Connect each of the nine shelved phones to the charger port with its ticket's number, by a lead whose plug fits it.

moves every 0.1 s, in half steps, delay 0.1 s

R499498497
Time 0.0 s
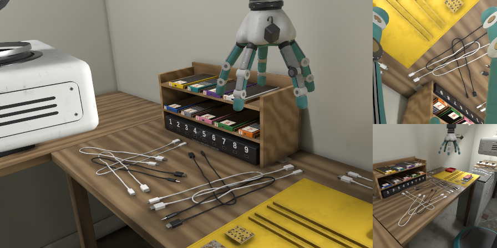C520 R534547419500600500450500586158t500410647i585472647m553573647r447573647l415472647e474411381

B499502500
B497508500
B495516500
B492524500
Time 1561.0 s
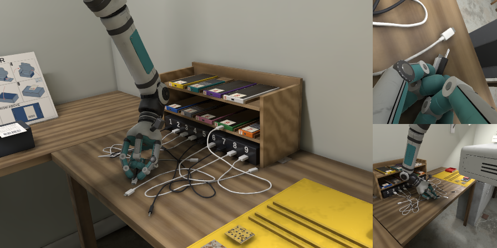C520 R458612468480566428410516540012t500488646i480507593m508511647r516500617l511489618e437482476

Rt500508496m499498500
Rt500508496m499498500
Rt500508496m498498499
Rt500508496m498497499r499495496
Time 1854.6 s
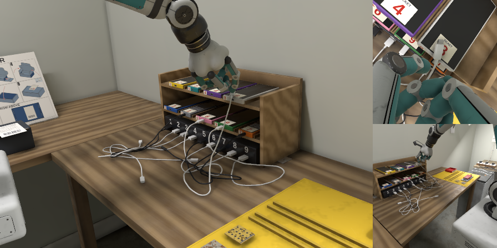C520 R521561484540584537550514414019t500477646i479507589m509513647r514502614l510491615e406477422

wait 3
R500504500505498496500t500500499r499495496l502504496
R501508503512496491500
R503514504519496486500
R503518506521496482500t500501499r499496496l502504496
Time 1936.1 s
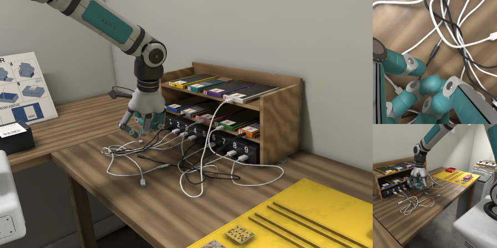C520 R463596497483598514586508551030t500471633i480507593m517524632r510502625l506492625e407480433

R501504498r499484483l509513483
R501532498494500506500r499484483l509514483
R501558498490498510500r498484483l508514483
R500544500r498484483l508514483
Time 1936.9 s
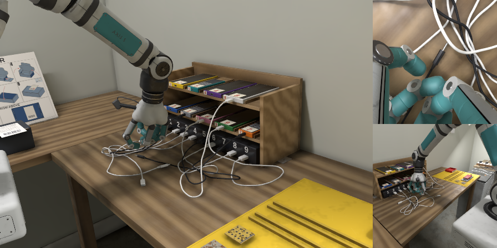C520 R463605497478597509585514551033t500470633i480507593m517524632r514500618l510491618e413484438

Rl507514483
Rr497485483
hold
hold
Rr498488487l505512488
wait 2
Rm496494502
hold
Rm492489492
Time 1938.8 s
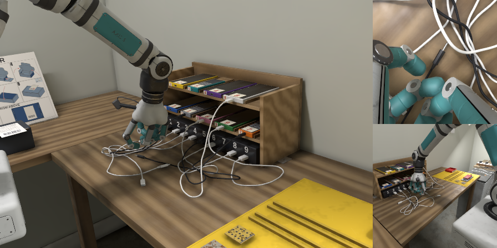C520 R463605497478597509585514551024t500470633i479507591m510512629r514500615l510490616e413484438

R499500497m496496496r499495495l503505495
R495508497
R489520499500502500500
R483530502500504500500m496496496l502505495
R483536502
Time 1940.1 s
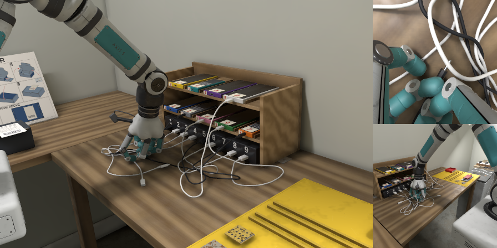C520 R459615498478597509586514550023t500470633i479507591m510512630r514500615l509490616e415487442

Rt500503504
Rt500508498
Rt500510496
Rt500510496
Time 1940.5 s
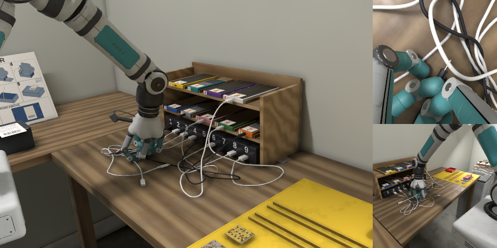C520 R459615498478597509586515550018t500478634i479507591m510512630r514500615l509490616e415487442

Rt500509495
Rt500509495
Rt500508496
Rt500508496
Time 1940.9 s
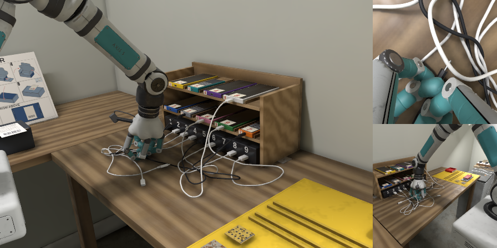C520 R459615498478597509586514550012t500486631i479507590m509512630r514500615l509490616e415487442

Rt500509495l502505495
Rt500509494
Rt500509494
Rt500509494
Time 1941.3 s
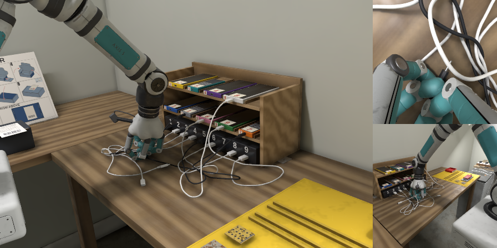C520 R459615498478597509586514550009t500490631i479507590m509512630r514501615l509491616e415487442

Ri501499503l502505495
Rt500509494
hold
Rt500509494
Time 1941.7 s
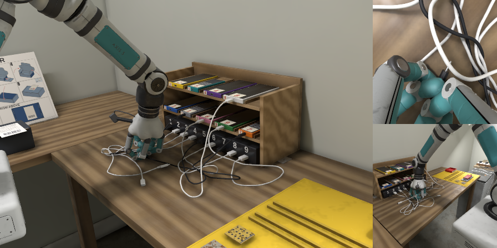C520 R459615498478597509586514550009t500492631i479507590m510512630r514501615l509491616e415487442

hold
Rt500509494
hold
R499500497t500509494
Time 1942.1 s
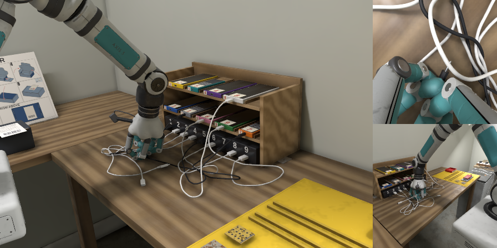C520 R459615498478597509586514550008t500493632i479507590m510512630r514501615l509491616e415487442

R499502497
Rt500509494
R499504497r499494495
Rm496496496l502505495
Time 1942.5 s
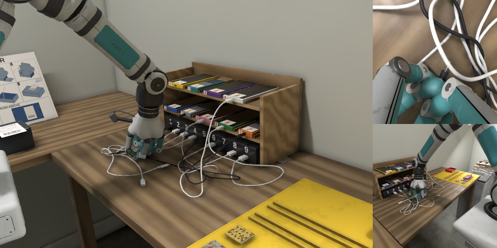C520 R459615498478597509586514550008t500494632i479507590m510512630r514501615l509491616e415487442

R499502497r499494495
R499500497
R502498497t500506496m496496496
R507494492
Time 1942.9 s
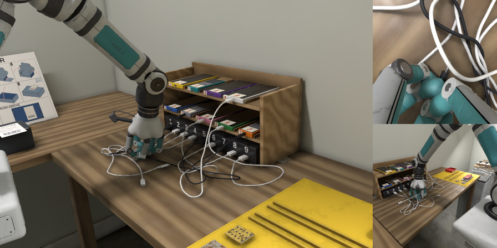C520 R459615498478597509586514550007t500495633i479507590m510513631r514501615l509491616e415486442

R511490488
R512484486m498497497
R509480489
R504480493
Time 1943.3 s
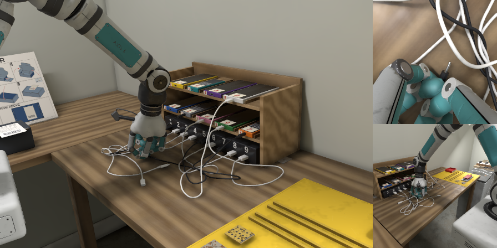C520 R461612496478597509586514550007t500495633i479507590m510513631r514501615l509491616e415486440

R501484498
R500490500
hold
R499498497
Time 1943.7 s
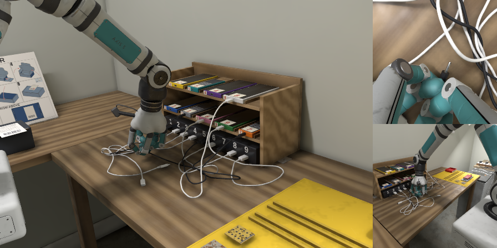C520 R461610496478597509586515550007t500495633i479507590m510513631r514501615l509491616e414485439

hold
hold
hold
hold
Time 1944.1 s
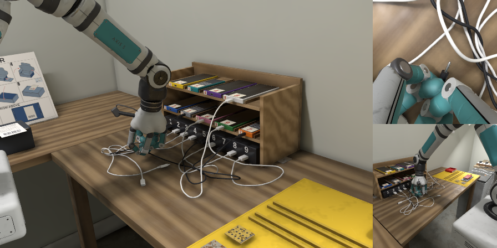C520 R461610496478597509586514550007t500495633i479507590m510513631r514501615l509491616e414485439

hold
hold
hold
hold
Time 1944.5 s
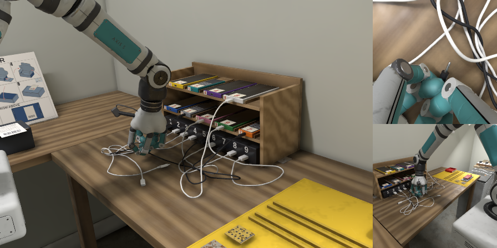C520 R461610496478597509586514550008t500495633i479507590m510513631r514501615l509491616e414485439

hold
Rm498498498
hold
hold
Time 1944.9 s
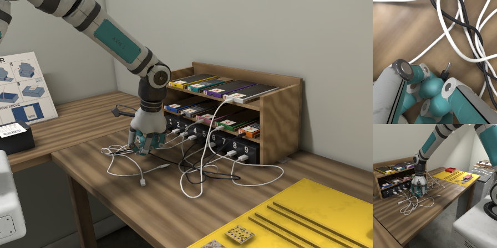C520 R461610496478597509586514550008t500495633i479507590m510513631r514501615l509491616e414485439

hold
R498488499503504502500r499493494l503506494
R496478503506506506500
R495466504509508509500
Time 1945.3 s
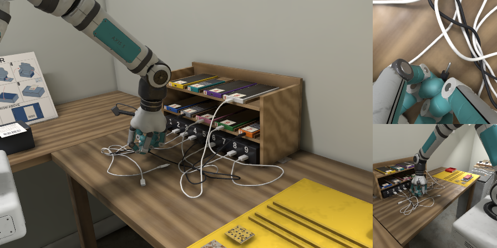C520 R461608496477596512587515548007t500495633i479507590m510513631r514501615l509491616e413484438

R495460509512512511500
R495458518512516511500
R493460526512516511500
R490464534512518511500
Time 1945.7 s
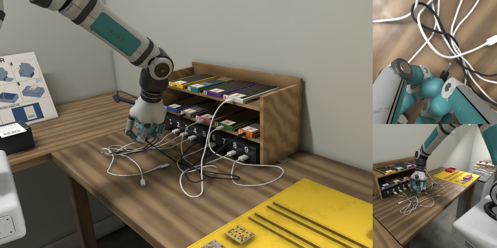C520 R460599501471593523590519540008t500495633i479507590m510513631r514501615l509491616e412483436

R491466536512518511500
R492466539513518510500
R492468539513518510500
R494470536510518508500
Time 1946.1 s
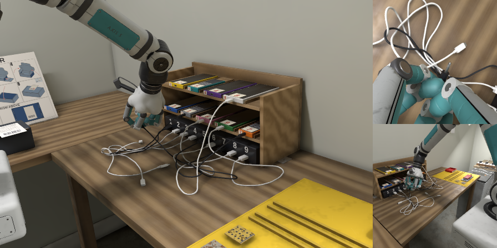C520 R458593509468589534593522530008t500495633i479507590m510513631r514501615l509491616e411482435

R496474532509516505500
R494478531507512504500
R495480529505512503500
R495480529503512502500
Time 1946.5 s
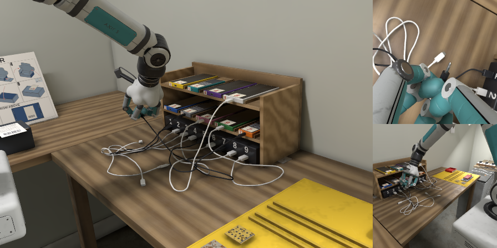C520 R457587518469585543595525520008t500495633i479507590m510514631r514501615l509491616e409481435

R496480528504510500500
R497482521504508500500
R498486515503506502500
R498492508502504501500
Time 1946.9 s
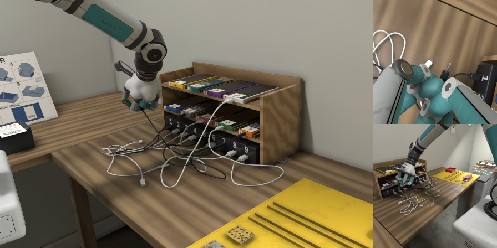C520 R456584524471584547596525514008t500495633i479507590m510514631r514501615l509491616e408481436

hold
hold
hold
hold
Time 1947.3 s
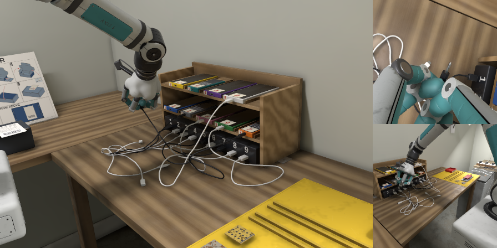C520 R456584524472584547596525513008t500495633i479507590m510514631r514501615l509491616e408481436

hold
hold
hold
hold
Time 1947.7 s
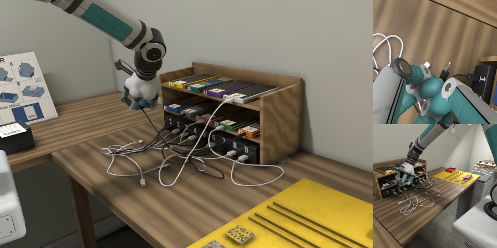C520 R456584524471584547596525513008t500495633i479507590m510513631r514501615l509491616e408481436

hold
hold
hold
R504494493498506499500
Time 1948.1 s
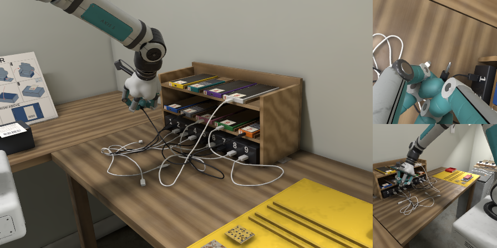C520 R456584524471584547596525513008t500495633i479507590m510514631r514501615l509491616e408481436

R509490491497514501500
R514488487495524502500
R518486485492530502500
R519484486492532502500
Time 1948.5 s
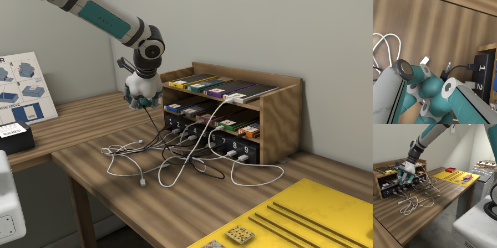C520 R459582522478585547596526496008t500495633i479507590m510514631r514501615l509491616e405480433

R519484486492532502500
R519484486493532505500
R520484484493532505500
R520484484494532503500
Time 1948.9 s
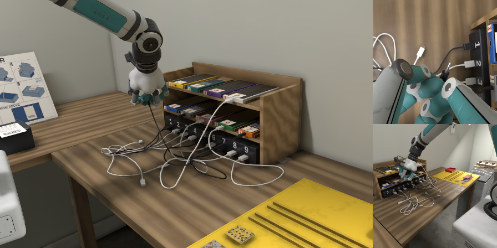C520 R464579520486587547592528474008t500495633i479507590m510514631r514501615l509491616e403478431

R519484486493532505500
R519484486493532505500
R521486487494532506500m498498498
R525490489494532506500
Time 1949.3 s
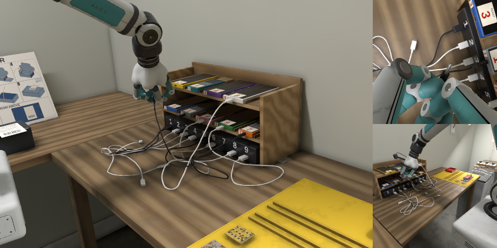C520 R469576517495590544580530448008t500495633i479507590m510513631r514501615l509491616e401477429

R527492492494530506500
R527494497496530507500
R527494497498532508500
R528494495499532506500
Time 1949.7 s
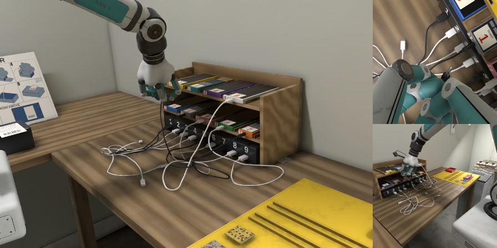C520 R476575516500591542564532430008t500495633i479507590m510514631r514501615l509491616e403478430

R527494497497532505500
R527496497498532508500
R529498498498530508500
R529496498499530506500
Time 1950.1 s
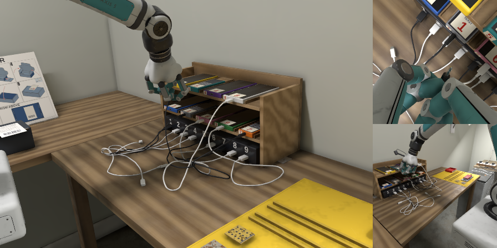C520 R481574516504592540545534418008t500495633i479507590m510514631r514501615l509491616e405479431

R527494497501530507500
R523496497502526505500
R515498497500518504500
R508496498
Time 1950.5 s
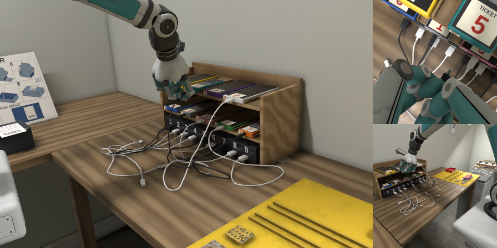C520 R487574516507592538525535410008t500496633i479507590m510514631r514501615l509491616e408480433

R502496497500502500500
hold
hold
hold
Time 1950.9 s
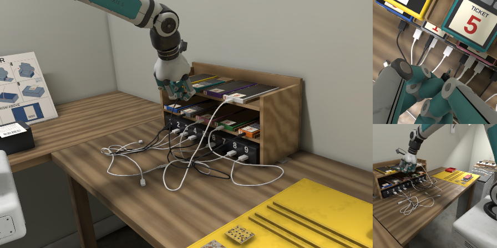C520 R488574516508592538524535409008t500495633i479507590m510514631r514501615l509491616e408480433

hold
hold
hold
hold
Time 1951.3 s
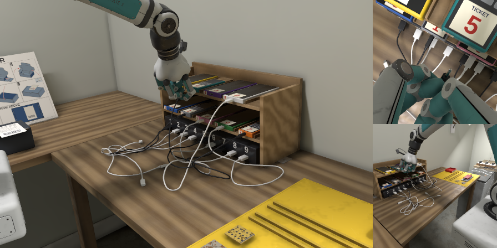C520 R488574516508592538524535409008t500495633i479507590m510514631r514501615l509491616e408480433

hold
R500498500496500503500
R502498501492500507500
R505500503487500511500
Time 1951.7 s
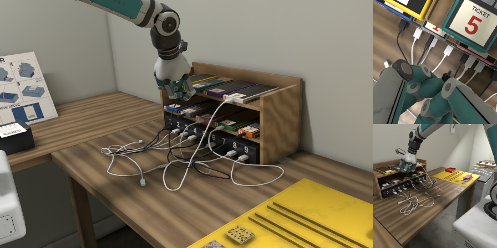C520 R488574516506594535523533408008t500495633i479507590m510514631r514501615l509491616e409481434

R507500504483500514500
R507500504482500515500
R506498506482502515500
R506498506482502515500
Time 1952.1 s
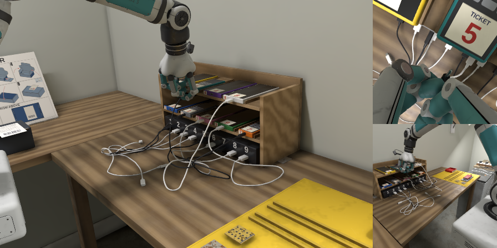C520 R489574517496597524520524405008t500496633i479507590m510514631r514501615l509491616e414485439

R507498504484502516500
R505500503488500514500m498498498
R504500500491500509500
R501498498495500504500
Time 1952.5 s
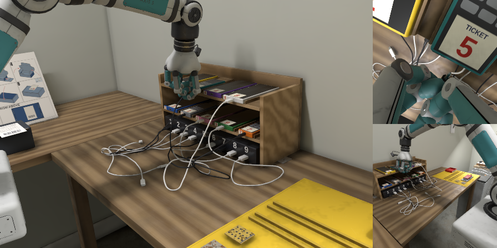C520 R490575518486598513517515403008t500496633i479507590m510514631r514501615l509491616e421492445

hold
hold
hold
hold
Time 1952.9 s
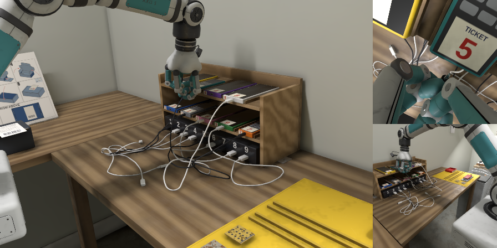C520 R490575518485598511517514402008t500495633i479507590m510514631r514501615l509491616e423493447

hold
hold
hold
R500500500
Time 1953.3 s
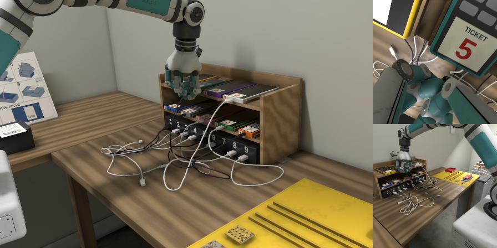C520 R490575518485598511517514402008t500496633i479507590m510515631r514501615l509491616e423493447

R502502501
R502504501501500498500
R502506501
R501506503502500497500
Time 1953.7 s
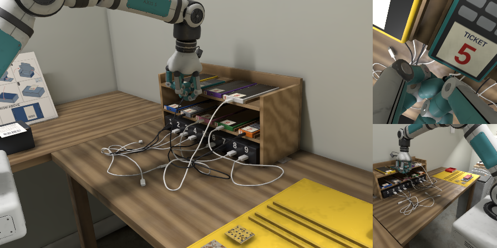C520 R491576519486598512517514402008t500496633i479507590m510515631r514501615l509491616e423494447

R503506504
R502504501503500499500
R501504498503500499500
R501502498i502499506
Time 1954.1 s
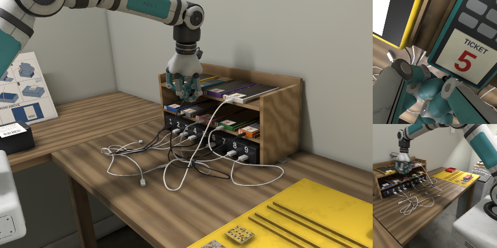C520 R491577520487598514517516403008t500496633i479507590m510514631r514501615l509491615e423494447

Ri502499507
Ri502500507
Ri502500507
hold
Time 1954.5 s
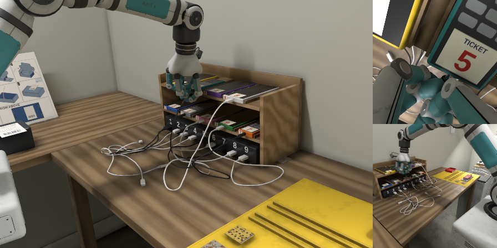C520 R491577520488598514517516403008t500495633i478507591m510514631r514502615l509491615e423494447

hold
Ri503499504
Ri503499503
Ri503499502
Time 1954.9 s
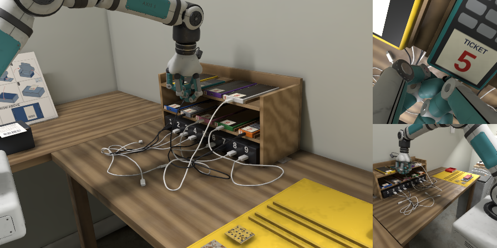C520 R491577520488598514517516403008t500496633i478507590m510515631r514501615l509491616e423494447

R499500497i503499503
R497498496500500500500
R497496496502500497500i502500506
R497496496507500492500i502500507
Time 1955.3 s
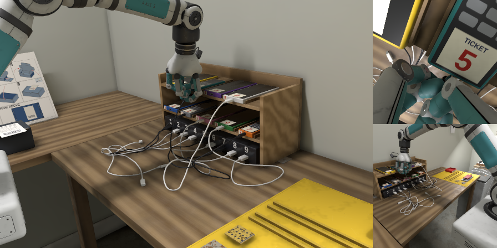C520 R491577520488598514517516403008t500496633i479507589m510515631r514501615l509491616e422493447

R496496495510500490500m498498498
R498496495512500486500i501500504
R498498495512500482500
R497500496512500482500i501500503
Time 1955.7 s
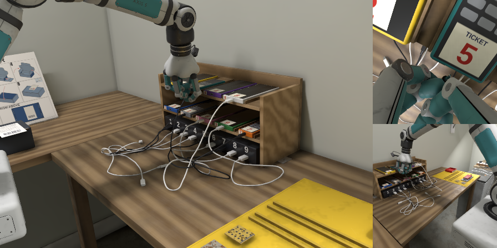C520 R491577520498598522519522404008t500496633i479507590m510515631r514502615l509491616e418489443

R497498498512500486500
R499498497510500490500
hold
hold
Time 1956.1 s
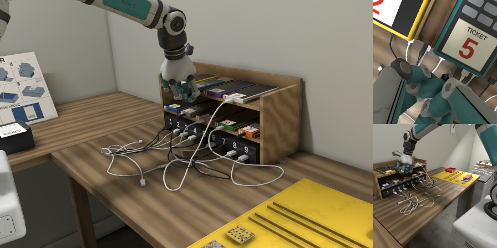C520 R491577520507595529521527406008t500495633i479507590m510514631r514502615l509491615e413484439

hold
hold
hold
hold
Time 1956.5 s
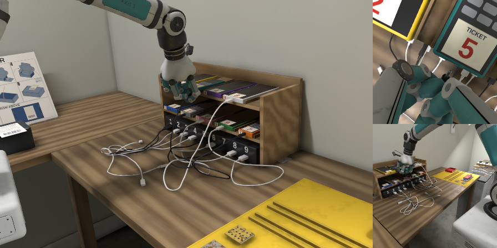C520 R491577520507595529521527406008t500496632i479507590m510515631r514501615l509491616e413484439

hold
R501500498
R504502500
R507502499
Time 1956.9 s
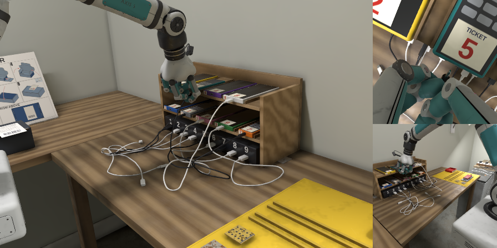C520 R492578520507595529521527406008t500496633i479507590m510515631r514502615l509491616e413485439

R505502498
hold
hold
hold
